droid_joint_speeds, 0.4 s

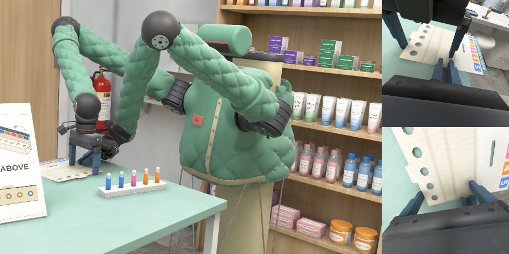R joints 124 31 -128 120 -73 63 67, 641 -89 16, 0 -4 -100, 14 -99 4, 110. L joints 123 -8 -127 125 53 -90 -31, 608 -143 15, 90 13 -42, 14 -99 0, 13. Torso joints 463. Camera 1449 1197 467, -70 -69 -19, -71 70 8

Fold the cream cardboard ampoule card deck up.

[0.09, 0.10, 0.05, 0.00, 0.09, 0.11, -0.10, 0.00, 0.00, 0.00, 0.00, 0.00, 0.00, 0.00, 0.00, 0.88, 0.000]
